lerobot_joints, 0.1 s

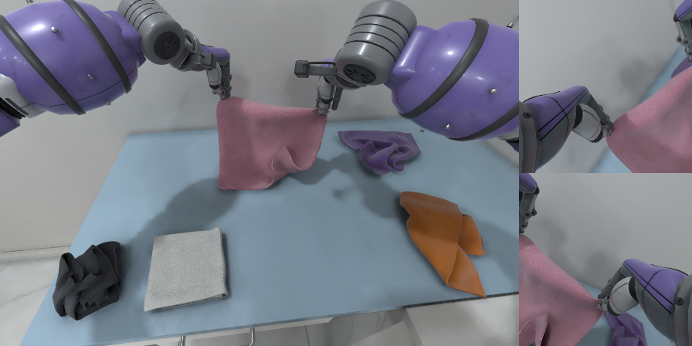R joints 107 48 -68 111 38 -87 68, 609 -190 1027, 25 -5 -97, 95 -20 26, 0, tips 15 36 125, 21 51 126, 3 52 126, -13 47 122. L joints 117 28 -81 80 62 -51 31, 690 26 1029, 24 -12 -96, -85 45 -27, 0, tips 13 -40 124, 20 -50 125, 5 -48 124, -13 -47 121. Torso joints 392. Base. Head -6 46. Camera 179 -8 1272, 69 -7 -72, -10 -100 0
{"right_j1.pos": 107.1, "right_j2.pos": 47.7, "right_j3.pos": -68.0, "right_j4.pos": 111.2, "right_j5.pos": 37.8, "right_j6.pos": -86.6, "right_j7.pos": 68.1, "right_grip.pos": 0, "right_thumb_x.pos": 15.4, "right_thumb_y.pos": 36.0, "right_thumb_z.pos": 125.0, "right_index_x.pos": 21.3, "right_index_y.pos": 50.9, "right_index_z.pos": 125.8, "right_middle_x.pos": 3.0, "right_middle_y.pos": 51.5, "right_middle_z.pos": 125.9, "right_ring_x.pos": -12.6, "right_ring_y.pos": 46.9, "right_ring_z.pos": 121.9, "left_j1.pos": 117.5, "left_j2.pos": 28.3, "left_j3.pos": -80.7, "left_j4.pos": 80.1, "left_j5.pos": 62.5, "left_j6.pos": -50.7, "left_j7.pos": 30.8, "left_grip.pos": 0, "left_thumb_x.pos": 12.8, "left_thumb_y.pos": -40.4, "left_thumb_z.pos": 123.7, "left_index_x.pos": 20.5, "left_index_y.pos": -49.7, "left_index_z.pos": 125.4, "left_middle_x.pos": 5.3, "left_middle_y.pos": -48.3, "left_middle_z.pos": 124.4, "left_ring_x.pos": -12.7, "left_ring_y.pos": -47.2, "left_ring_z.pos": 121.5, "t1.pos": 391.9, "forward.pos": 0.0, "left.pos": 0.0, "turn_left.pos": 0.0, "pan.pos": -5.6, "tilt.pos": 45.9}

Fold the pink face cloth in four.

{"right_j1.pos": 110.4, "right_j2.pos": 47.5, "right_j3.pos": -68.1, "right_j4.pos": 110.3, "right_j5.pos": 39.3, "right_j6.pos": -83.3, "right_j7.pos": 64.9, "right_grip.pos": 0, "right_thumb_x.pos": 18.9, "right_thumb_y.pos": 72.1, "right_thumb_z.pos": 107.4, "right_index_x.pos": 18.7, "right_index_y.pos": 29.0, "right_index_z.pos": 115.5, "right_middle_x.pos": 4.7, "right_middle_y.pos": 40.5, "right_middle_z.pos": 120.0, "right_ring_x.pos": -12.6, "right_ring_y.pos": 46.9, "right_ring_z.pos": 121.9, "left_j1.pos": 119.3, "left_j2.pos": 31.6, "left_j3.pos": -79.5, "left_j4.pos": 85.3, "left_j5.pos": 58.9, "left_j6.pos": -53.3, "left_j7.pos": 36.7, "left_grip.pos": 0, "left_thumb_x.pos": 18.8, "left_thumb_y.pos": -70.4, "left_thumb_z.pos": 108.5, "left_index_x.pos": 19.2, "left_index_y.pos": -30.3, "left_index_z.pos": 116.2, "left_middle_x.pos": 5.0, "left_middle_y.pos": -40.0, "left_middle_z.pos": 119.6, "left_ring_x.pos": -12.6, "left_ring_y.pos": -47.6, "left_ring_z.pos": 121.4, "t1.pos": 390.4, "forward.pos": -0.1, "left.pos": 0.0, "turn_left.pos": 0.0, "pan.pos": -5.7, "tilt.pos": 45.9}
